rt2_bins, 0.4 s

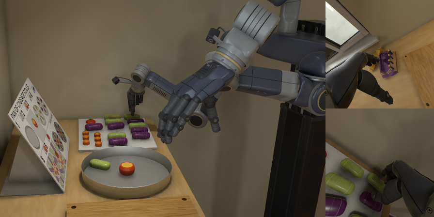R 321 -615 63, 0 0 -100, -21 -98 0, 25, tips 15 19 124, 15 75 126, 6 43 75, -10 41 66, -21 39 60. L 580 379 387, 0 0 -100, -100 0 0, 96, tips 15 12 123, 21 -106 124, 4 -106 125, -13 -107 122, -28 -104 102. Base. Camera 945 1009 675, -41 -85 -32, -91 42 5

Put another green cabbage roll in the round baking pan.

0 120 116 127 129 127 93 188 128 128 128 128 128 128 128 128 128 128 128 128 128 128 128 128 128 128 128 128 128 0 128 128 128 128 128 128 128 128 128 128 128 128 128 128 128 128 128 128
